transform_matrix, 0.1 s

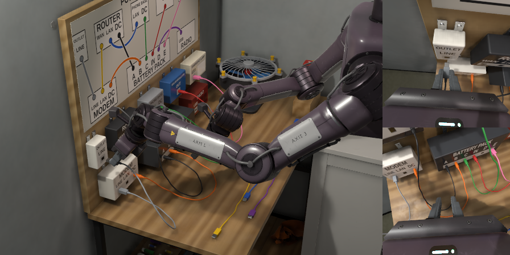R 543 -65 144, 51 -25 -82, -43 -90 0, 24. L 744 113 197, 57 -8 -82, -15 -99 0, 14. Base. Camera 150 1329 1085, 25 -83 -50, -96 -28 -1
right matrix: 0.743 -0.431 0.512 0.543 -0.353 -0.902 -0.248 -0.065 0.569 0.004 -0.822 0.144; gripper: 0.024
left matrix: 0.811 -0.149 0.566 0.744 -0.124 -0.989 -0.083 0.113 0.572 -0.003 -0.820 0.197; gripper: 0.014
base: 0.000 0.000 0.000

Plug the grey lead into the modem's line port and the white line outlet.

right matrix: 0.743 -0.430 0.514 0.543 -0.351 -0.903 -0.248 -0.065 0.571 0.004 -0.821 0.144
left matrix: 0.815 -0.149 0.561 0.750 -0.123 -0.989 -0.084 0.112 0.567 0.000 -0.824 0.199; gripper: 0.000
base: 0.000 0.000 -0.001
